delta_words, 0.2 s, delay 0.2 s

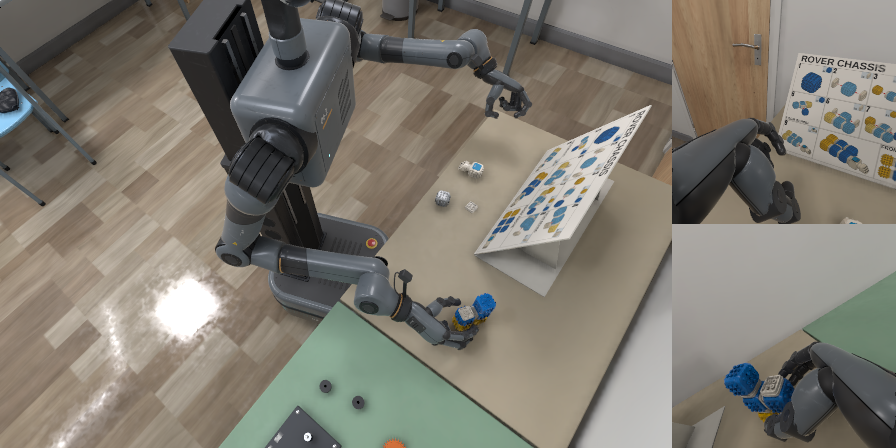R 191 943 277, 84 43 32, 33 6 -94, 54, tips 17 11 124, 27 82 125, 6 81 125, -13 40 66. L 381 888 821, -4 74 -67, -100 1 7, 22, tips 17 -20 108, 26 -73 109, 6 -44 75, -13 -40 66. Base. Camera 1003, -9 86 50, 99 11 0

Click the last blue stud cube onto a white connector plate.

R left 28 up 41 near 11 tipaway 0t500500500i500500500m500500500r500500500 L open 1t500501500i500500500m500500500r500500500 B500500500
